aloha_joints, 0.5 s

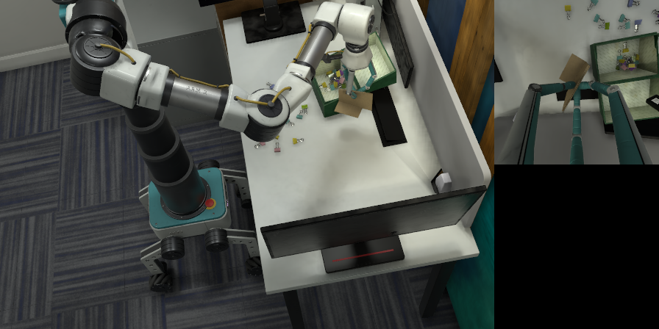R joints 65 21 -78 81 66 -89 1, 634 -63 169, 0 0 -100, 55 84 0, 0, tips 0 -8 199, 4 3 199, -4 3 199. Torso joints 492. Camera 381 -1094 1525, -6 53 -84, 98 -12 -15
[1.137, 0.364, -1.359, 1.411, 1.161, -1.552, 0.017, 0.00, 0.000, -0.008, 0.199, 0.004, 0.003, 0.199, -0.004, 0.003, 0.199, 0.492]

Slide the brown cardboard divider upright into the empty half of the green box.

[1.171, 0.185, -1.446, 1.391, 1.174, -1.547, -0.230, 0.04, 0.000, 0.005, 0.194, -0.012, -0.007, 0.191, 0.010, -0.006, 0.192, 0.492]
